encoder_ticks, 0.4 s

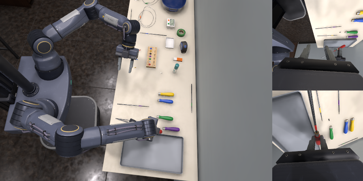R joints 18 52 22 66 -30 55 27, 643 -250 123, 20 19 -96, 32 92 25, 16. L joints 33 73 89 80 125 -86 120, 507 58 231, -17 -59 -79, 95 -32 3, 50. Torso joints 535. Base. Camera 518 -477 1150, 4 40 -91, 100 -4 3
2257,2638,2295,2795,1707,2675,2354,16,2425,2875,3060,2963,3476,1064,3408,50,535,0,0,2048

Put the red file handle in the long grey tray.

2278,2653,2193,2826,1560,2389,2318,0,2425,2875,3060,2962,3476,1065,3407,50,535,0,0,2048
